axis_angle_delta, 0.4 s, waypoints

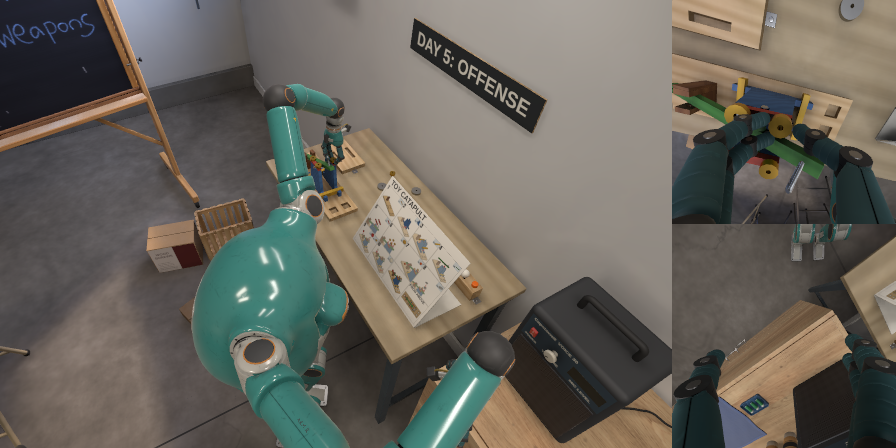R 453 -239 339, 0 0 -100, 0 100 0, 126, tips 0 -75 146, 12 74 147, -12 74 147. L 70 697 179, -3 2 -100, 72 -70 -4, 21, tips 0 18 145, 12 -23 147, -12 -17 146. Base. Camera 242 -544 1204, -9 66 -75, 99 12 -1

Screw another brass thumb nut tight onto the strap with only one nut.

right position: 0.0 0.0 0.0; index: 0.0 0.0 0.0; middle: 0.0 0.0 0.0
left position: 0.1 0.2 0.0; rotation: 0.01 0.00 1.00 36.9; gripper: 2.4; thumb: 0.0 0.2 0.0; index: 0.0 0.1 0.0; middle: 0.0 -0.1 0.0
base: 0.0 0.0 0.0
